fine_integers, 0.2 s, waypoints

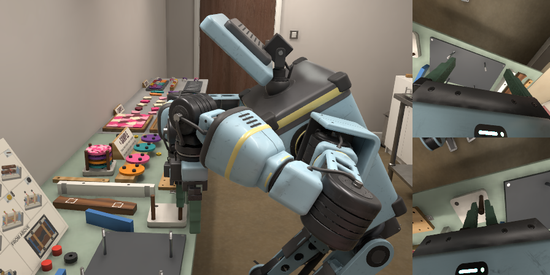R 417 100 79, 1 -1 -100, 14 99 -1, 16. L 401 384 202, 0 0 -100, 0 100 0, 110. Base. Camera 448 1102 604, -10 -94 -32, -100 10 2
41683,9966,7942,2263,31248,-132,1618,40088,38385,20250,4,-31413,-57,11000,0,0,0

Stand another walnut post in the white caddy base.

41675,9956,8050,2275,31236,-151,2670,40073,38379,20234,1,-31412,-59,11000,-16,-11,0
